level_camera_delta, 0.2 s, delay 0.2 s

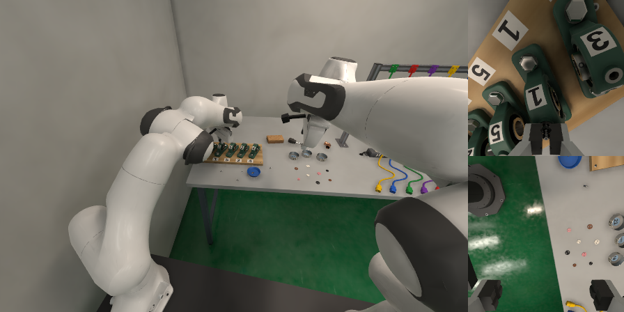R 270 387 578, -10 99 11, 26 -8 96, 80. L -79 625 906, -1 100 0, -62 0 78, 6. Camera 725, 0 64 77, 100 0 0

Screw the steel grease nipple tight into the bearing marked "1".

R500500500 L500500500500600499499
